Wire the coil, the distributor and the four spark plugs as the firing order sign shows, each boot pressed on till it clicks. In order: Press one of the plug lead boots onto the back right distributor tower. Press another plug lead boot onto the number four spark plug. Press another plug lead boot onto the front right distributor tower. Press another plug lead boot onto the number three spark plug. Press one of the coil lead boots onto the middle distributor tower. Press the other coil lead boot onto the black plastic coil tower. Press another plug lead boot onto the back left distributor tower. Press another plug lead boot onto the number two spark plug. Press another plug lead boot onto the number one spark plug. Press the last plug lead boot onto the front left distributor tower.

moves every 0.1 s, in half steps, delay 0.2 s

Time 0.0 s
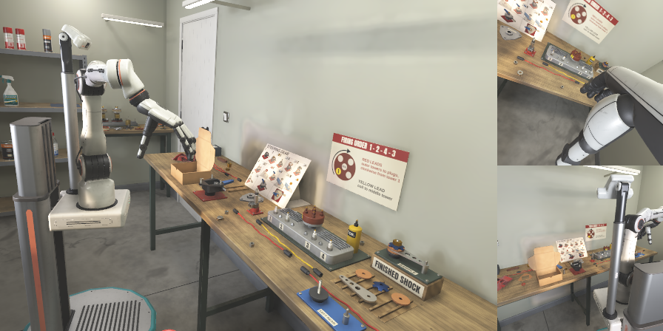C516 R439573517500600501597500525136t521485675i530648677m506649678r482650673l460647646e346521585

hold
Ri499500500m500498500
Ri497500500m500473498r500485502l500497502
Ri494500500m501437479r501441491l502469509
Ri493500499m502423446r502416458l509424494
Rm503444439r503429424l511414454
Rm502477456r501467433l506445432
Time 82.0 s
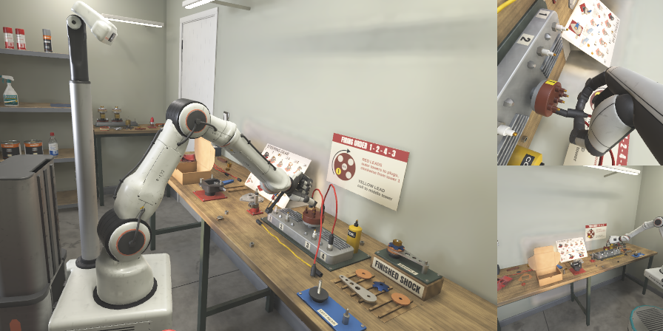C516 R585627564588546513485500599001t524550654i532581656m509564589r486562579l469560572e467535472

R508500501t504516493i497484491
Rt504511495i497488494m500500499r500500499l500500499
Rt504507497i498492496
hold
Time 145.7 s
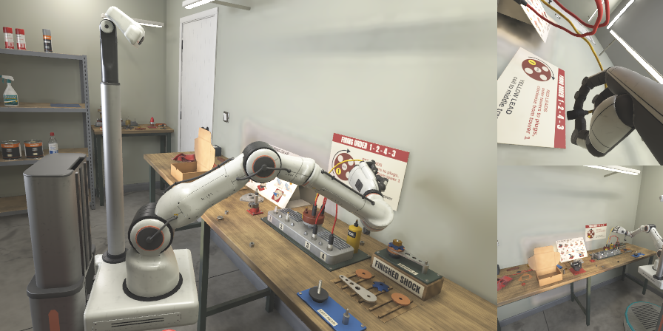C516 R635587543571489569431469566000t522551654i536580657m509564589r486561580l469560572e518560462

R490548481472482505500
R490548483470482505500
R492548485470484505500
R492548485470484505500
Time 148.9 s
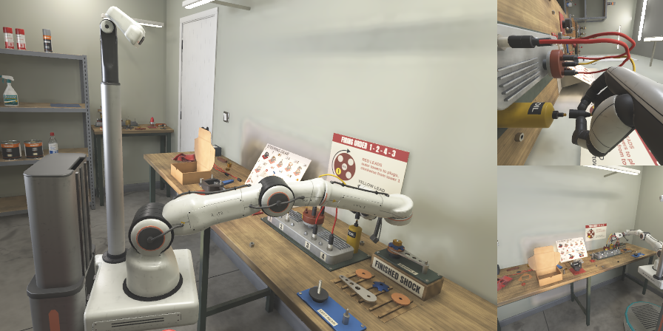C516 R627629549537557573424474560000t520551653i526582658m509564590r486561579l469560572e529585467

R498516498
R502522498
R504528498
R504534496
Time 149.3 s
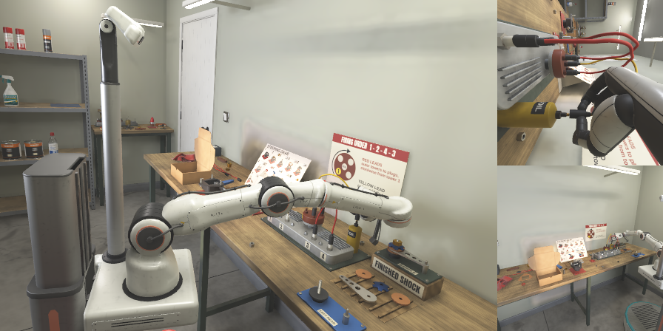C516 R627630549538557573424474560000t519552652i526582657m509564590r486561579l469560572e530586467

R503524494
R503522492
R505522491
hold
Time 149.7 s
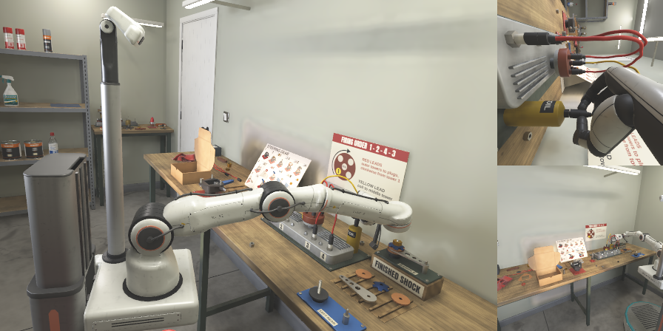C516 R628635549538557573424474560000t519552652i526582657m509564590r486561579l469560572e531590467

R503522494
R501522494t510528485m500500499
hold
R501522494498500500500
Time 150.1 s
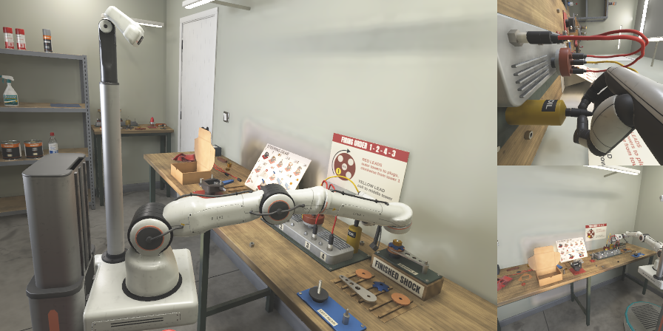C516 R628635549538557573424474560000t519554652i526584657m509564590r486561580l469560572e531591467

hold
hold
R500512496
R500504496
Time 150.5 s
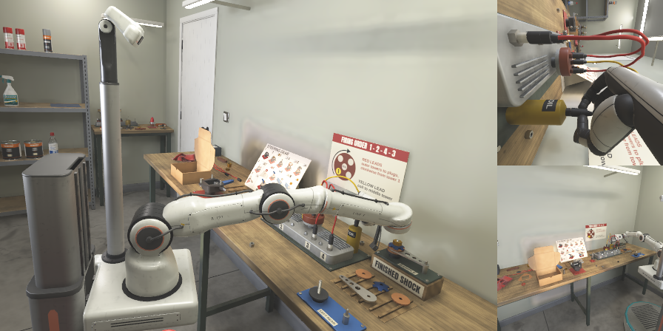C516 R628635549538557573424474560000t519555652i526585657m509564589r486561580l469560572e531590467

R500498498
R500492498
R500492498500500500500
hold
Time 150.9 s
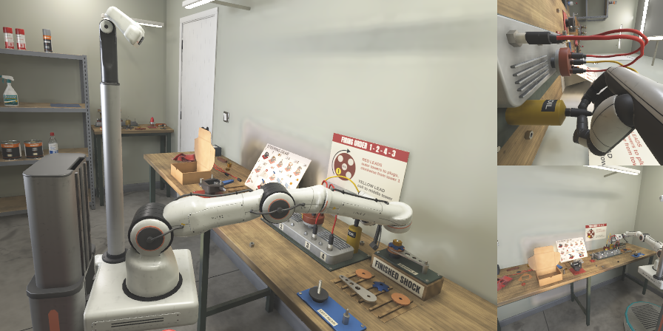C516 R628635549538558572424474560000t520554652i526584657m509564589r486561580l469560572e531590467

hold
R499506494
R501518492
R501520492
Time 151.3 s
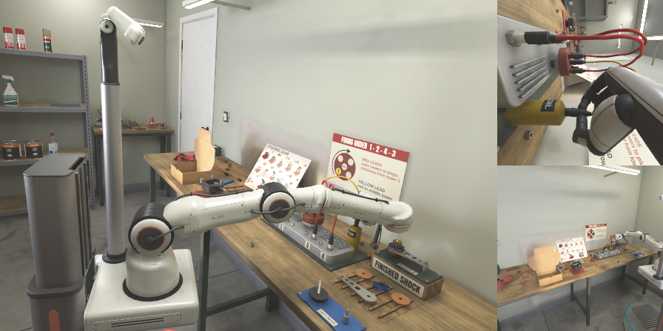C516 R628635549538557573424474560000t520554652i526584657m509564589r486561580l469560572e531589467

R501516494
R500508496
R498500498
R498498498
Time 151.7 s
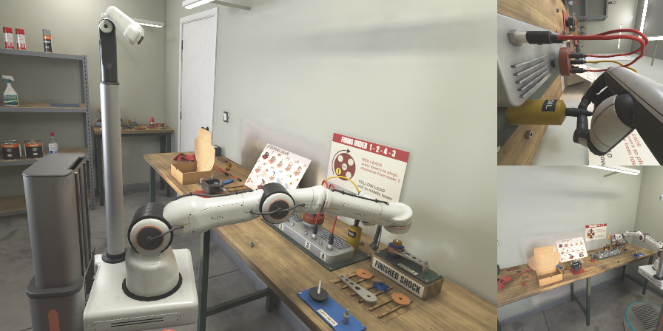C516 R628635549538557573424474560000t519554652i526585657m509564589r486561580l469560572e531590467

R498498498
hold
hold
Rt508524487i506469481m500499501r500500501l501499501
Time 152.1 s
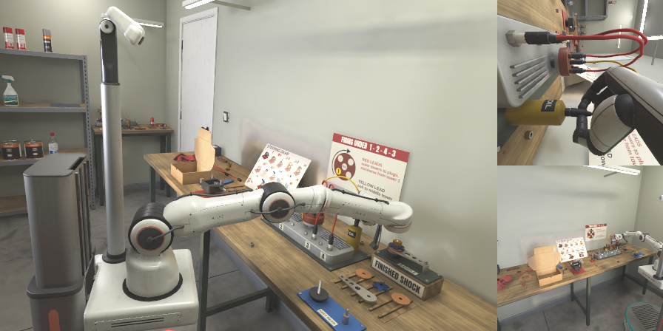C516 R628635549538558573425474560000t520554652i526584657m509564589r486561580l469560572e531589467

Rt506510494i503484490m500498507r500497504l502497504
Rt505493501i500502497m500498514r500499507l501498507
Rt504486503i498509499m499500511r500498508l501498507
Rt504486504i498511500m499500509r500499507
Rt501490502i498509501m500500503r499499505l500499502
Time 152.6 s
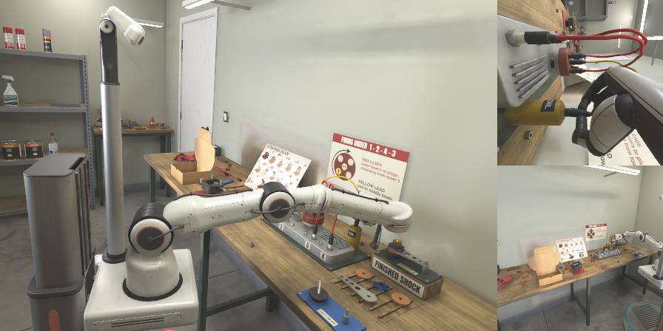C516 R628635549538558572425474560002t523550652i526586656m509562599r486559585l469557577e531590467

Rt500498500i500503500m500500503r499499506l500500502
Ri500499500m500500502r499500507l500500502
Rr500500507l501500502
Rr500500505l501500502
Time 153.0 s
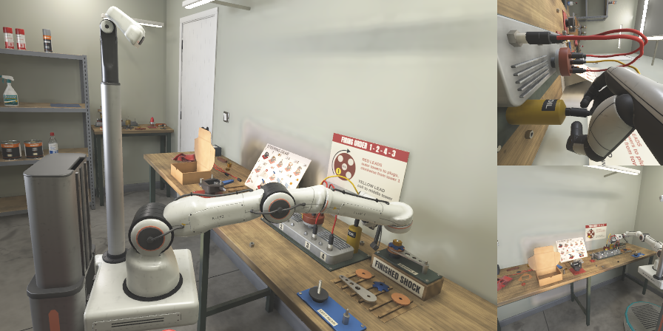C516 R628635548538558573424474560019t525539655i524595656m509562604r485557592l469556581e531590467

hold
Rl500499502
Rr501500501
R496496496r501500500
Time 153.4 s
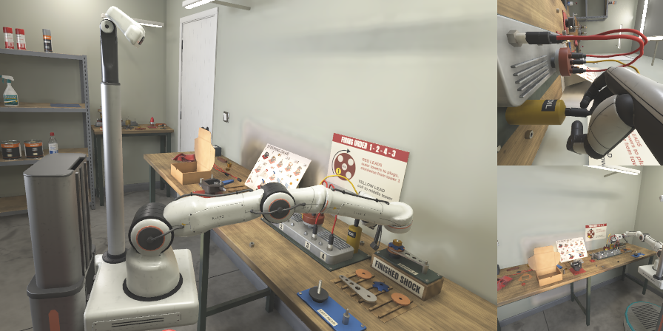C516 R628635548538557573424474560017t525539655i524594657m509562606r485557598l470556584e531590467

R491492491r501500499l501500500
R486484483r500499499
R479478476500502502500r500499498
R475466475503508506500r500500497
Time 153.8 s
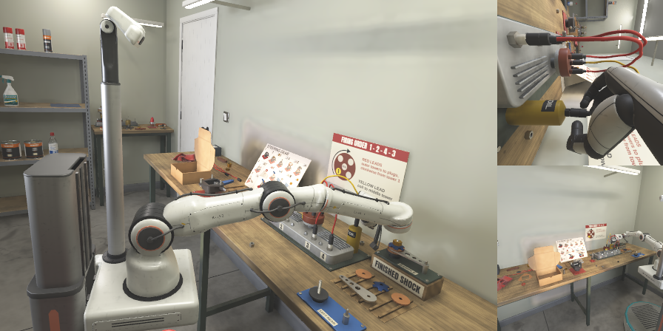C516 R627634547538557573424474560017t525540655i524594657m509562606r487557598l470555585e530585466

R476456478505514508500
R476448486507520511500
R479446492509524513500r499501499
R479440496511526513500
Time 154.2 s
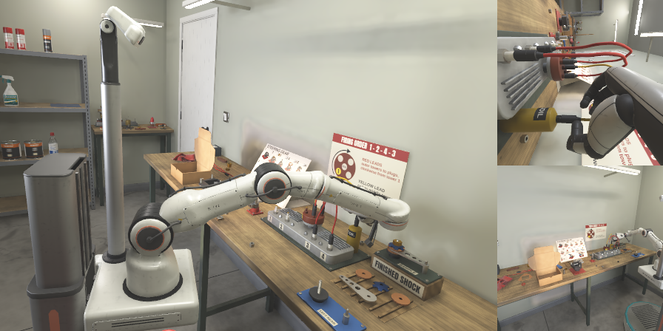C516 R623626543541557571431469565017t525540655i524594657m509562606r487556595l470555585e522567463

R481436496511528513500
R480432498511530511500
R478428498509532509500
R475424497509532507500
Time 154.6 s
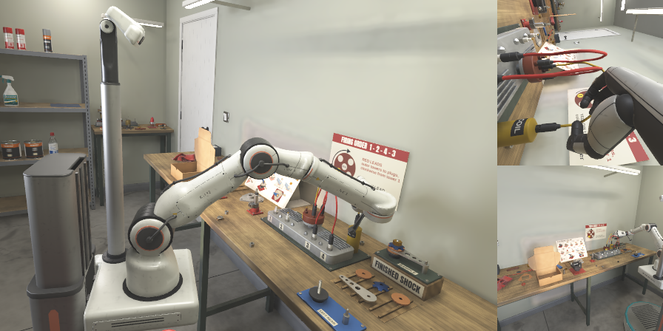C516 R620613542550555566449457575017t525540655i524594657m509562606r486557594l470555585e510550462

R475422497509532505500
R476422499508532503500
R474418499508532501500
R474416497508532501500
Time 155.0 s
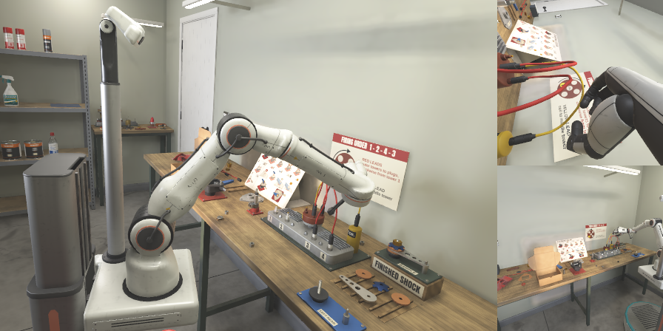C516 R616597541563554556471449581017t525540655i524594657m509562606r486557594l470555585e492535461

R472414497508530501500
R472412497510530501500
R472412499510530501500
R471422507508526503500
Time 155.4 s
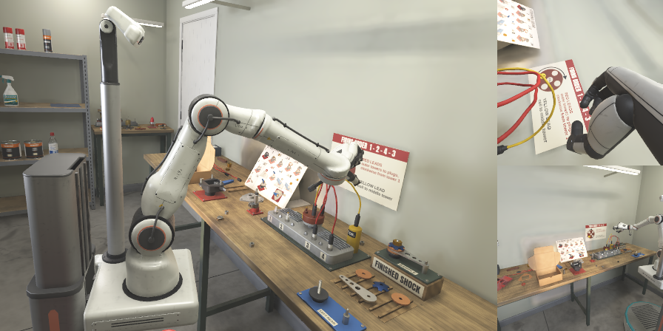C516 R611579540574552543492443582017t525540655i524594657m509562606r486557594l470555585e473526460

R468434522509524505500
R466454540507520507500
R460472559505514512500
R459486571504510516500
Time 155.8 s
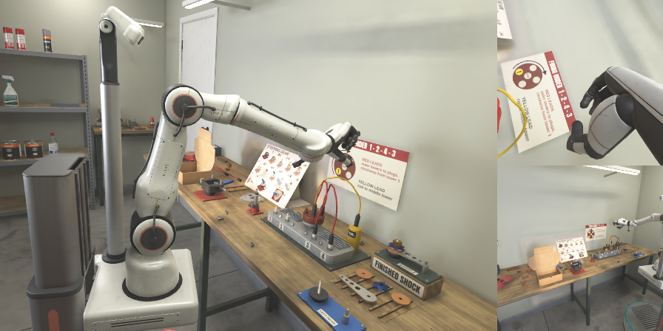C516 R605564543579552532510438578017t525540655i524594657m509562606r486557594l470555585e459522459

R458492577504508518500
R456496579504508520500
R458498577504506520500
R465506568502508522500
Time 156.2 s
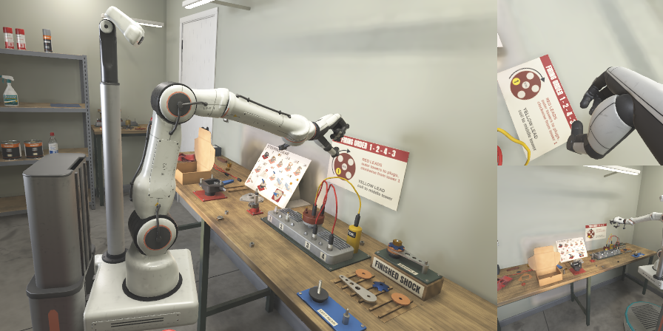C516 R596562559574561527524438574017t525540655i524594657m509562606r486557594l470555585e457522461

R476520561501510524500
R489538549499512524500
R502554536495514527500
R511564525495514527500
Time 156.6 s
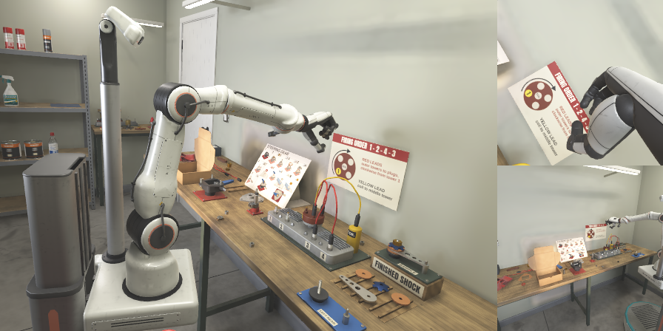C516 R590567574564574522541443572017t525540655i524594657m509562606r486557594l470555585e461524467

R515572523495516529500
R518572520493516529500
R518572520493516529500
R516572520495516529500
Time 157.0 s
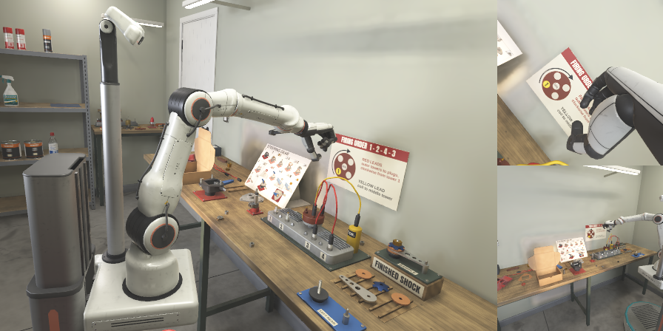C516 R591583580548587512560458568017t525540655i524594657m509562606r486557594l470555585e470528477

R516574520495516531500
R516572520495514531500
R516574520497514530500
R516570518499512528500
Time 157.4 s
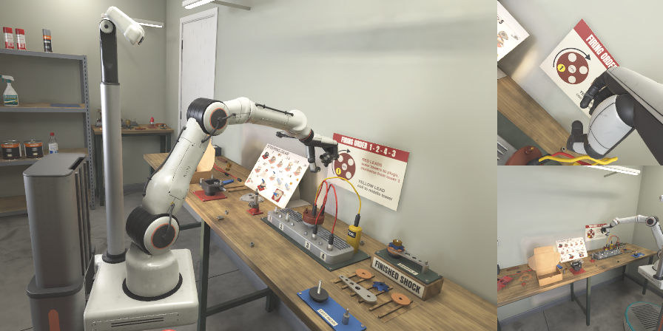C516 R594600584527596503576477561017t525540655i524594657m509562606r486557594l470555585e482537488

R514562517499510526500
R511548513500508522500
R507532507502506514500
R502516502501504506500
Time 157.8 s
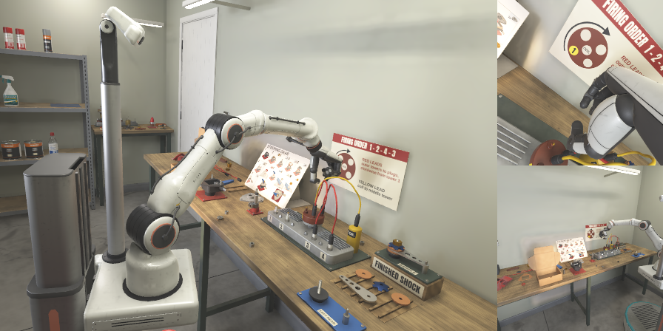C516 R596615589505600500584496554017t525540655i524594657m509562606r486557594l470555585e493549496

hold
R500498498
hold
hold
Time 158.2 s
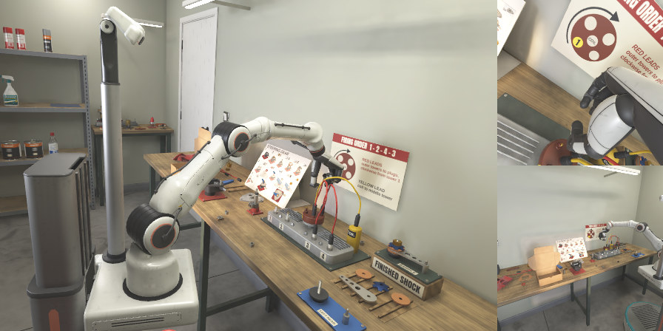C516 R597619590500600500585500552017t525540655i524594657m509562606r486557594l470555585e495551498

hold
hold
R500496496
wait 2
R498498496
hold
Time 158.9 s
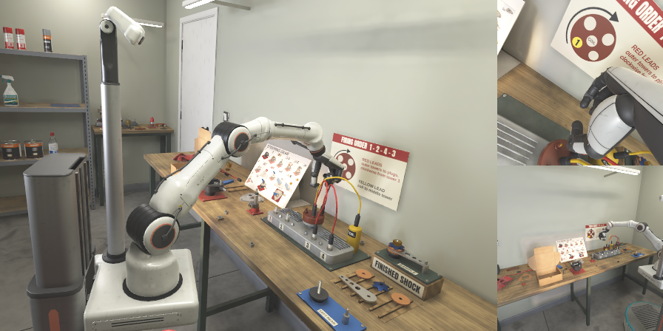C516 R597619589500600500585500552017t525540655i524594657m509562606r486557594l470555585e495551498

hold
B499502500
B498505500
B497509500
B497513500
B496516500
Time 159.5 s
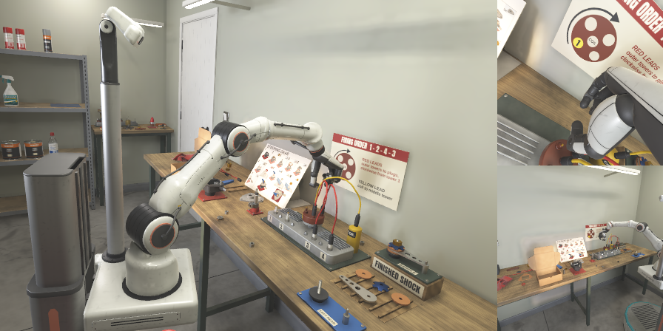C516 R596619591500600500585500552017t525540655i524594657m509562606r486557594l470555585e493551499

B494519500
B493523500
B492527500
B491530500
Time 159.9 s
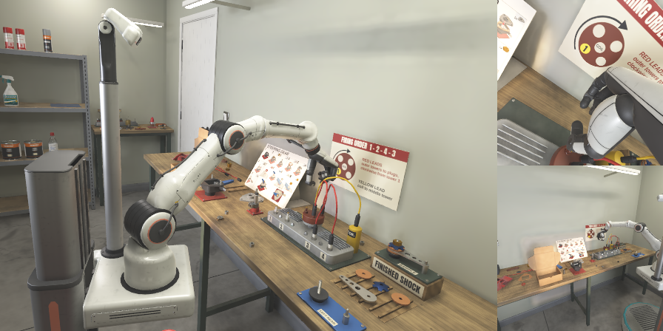C516 R592619599500600500585500552017t525540655i524594657m509562606r486557594l470555585e489551507

B490534500
B490537500
B489540499
B488543499
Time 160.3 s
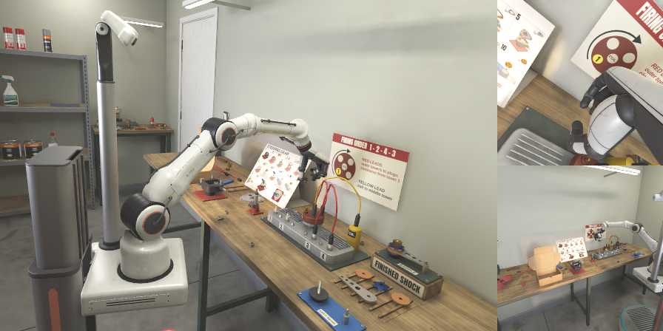C516 R584619612500600500585500552017t525540655i524594657m509562606r486557594l470555585e481551520

B487545500
B486548500
B485551500
B484554500
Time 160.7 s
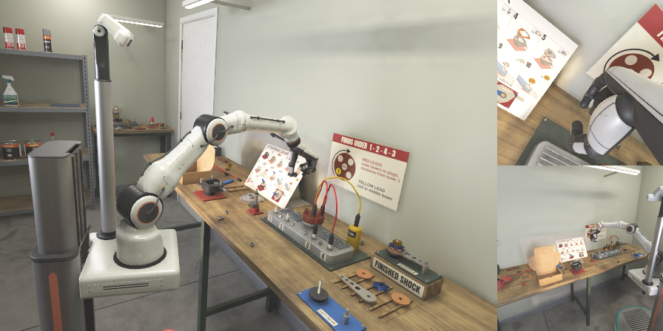C516 R574619629500600500585500552017t525540655i524594657m509562606r486557594l470555585e471551537

B484557500
B483558500
B483560500
B482562499
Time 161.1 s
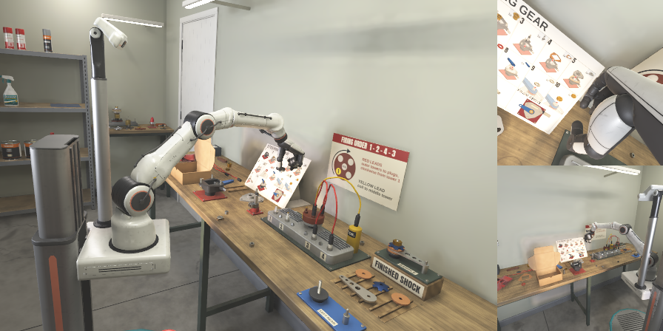C516 R561619651500600500585500552017t525540655i524594657m509562606r486557594l470555585e458551559

B482564499
B481566500
B480568500
B480569500
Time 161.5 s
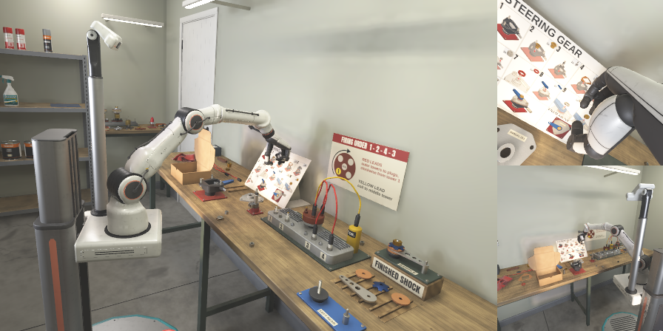C516 R547619676500600500586500552017t525540655i524594657m509562606r486557594l470555585e444551584

B479570500
B479570500
B480571499
B480572499
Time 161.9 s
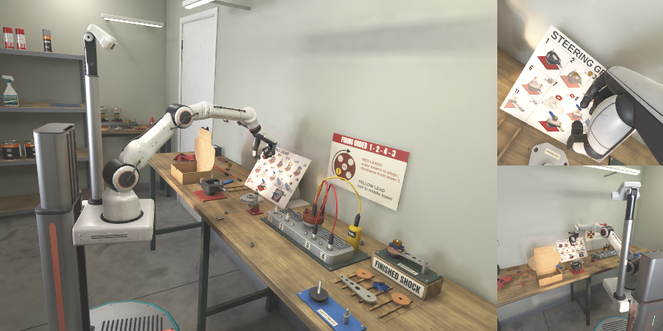C516 R530619704500600500586500552017t525540655i524594657m509562606r486557594l470555585e427551612

B479573500
B478574500
B479573500
B479572500
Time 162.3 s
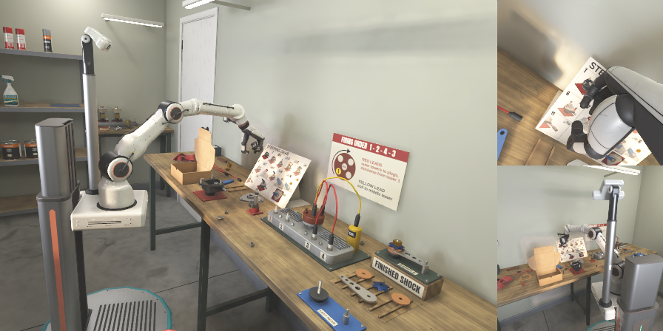C516 R514619732500600500586500552017t525540655i524594657m509562606r486557594l470555585e411551641

B479571500
B479572499
B480571499
B480571500
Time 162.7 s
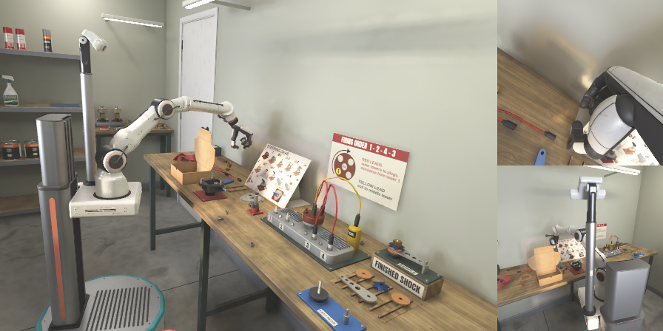C516 R497619760500600500586500552017t525540655i524594657m509562606r486557594l470555585e394551669

B480569500
B480568500
B481566500
B481565500
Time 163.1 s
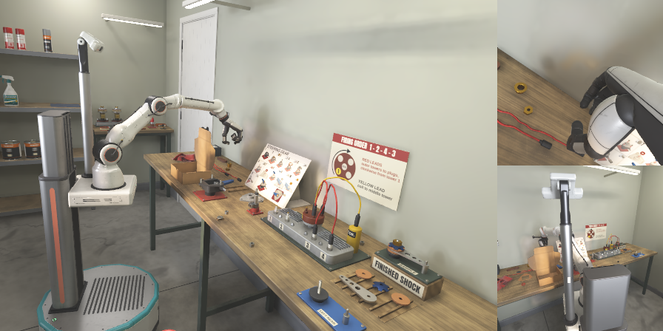C516 R482619788500600500586500551017t525540655i524594657m509562606r486557594l470555585e379551696

B482563500
B482561499
B483558499
B484556500
